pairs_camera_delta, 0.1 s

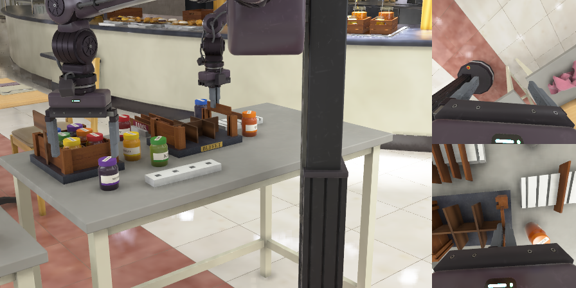R -4 -143 2056, 2 96 29, 79 -19 59, 5. L -261 13 1142, 2 96 29, -99 -1 10, 110. Base. Camera 586, -2 -96 -29

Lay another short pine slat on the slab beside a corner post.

R: position x=+0 y=+4 z=+1 grip=-5 | L: position x=+0 y=+0 z=+0 | base forward=+0 left=+0 turn_left=+0.0
